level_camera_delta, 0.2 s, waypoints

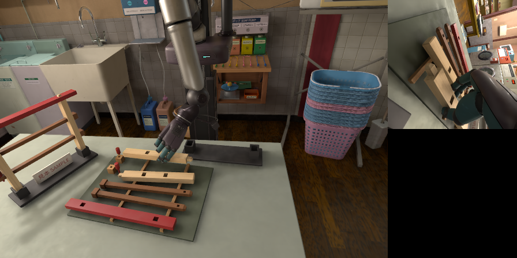R -146 533 645, -56 82 14, -25 0 -97, 25, tips 17 25 125, 22 65 126, 4 65 126, -10 40 66, -21 39 60. Base. Camera 590, -4 55 83, 100 8 0

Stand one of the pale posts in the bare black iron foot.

R500474500500500500485t501520494i499491497m500490496r500499500l501500500
